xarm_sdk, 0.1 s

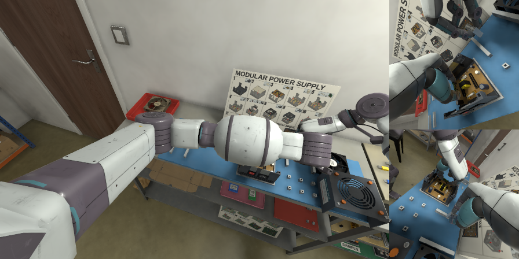R 644 -304 953, 0 1 -100, 8 100 1, 0, tips 22 45 153, 24 75 155, 9 56 79. L 572 -144 936, -4 43 -90, -100 2 5, 17, tips 21 -32 153, 23 -84 155, 9 -54 86. Base. Head 14 48. Camera 140 19 1517, 64 16 -75, 25 -97 0
right.set_servo_cartesian([643.8, -304.5, 953.2, 179.6, -0.2, 175.4])
right.set_gripper_position(0)
right.move_thumb(22.0, 44.8, 153.3)
right.move_index(23.8, 74.6, 154.9)
right.move_middle(9.0, 55.8, 78.9)
left.set_servo_cartesian([572.4, -144.3, 935.9, 176.9, 25.1, -92.6])
left.set_gripper_position(122)
left.move_thumb(21.1, -31.7, 153.2)
left.move_index(22.6, -84.2, 154.7)
left.move_middle(8.7, -54.1, 85.9)
base.move(0.0, 0.0, 0.0)
head.move(14.3, 48.3)

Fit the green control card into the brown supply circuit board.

right.set_servo_cartesian([643.9, -304.5, 953.8, 179.6, -0.2, 175.4])
right.move_thumb(23.0, 52.6, 151.2)
right.move_index(24.8, 67.6, 152.9)
right.move_middle(9.0, 55.8, 79.1)
left.set_servo_cartesian([572.6, -144.6, 933.5, 176.6, 25.8, -93.5])
left.set_gripper_position(18)
left.move_thumb(21.3, -34.2, 152.8)
left.move_index(23.3, -80.6, 154.9)
left.move_middle(8.6, -54.1, 85.8)
base.move(0.0, -0.1, 0.0)
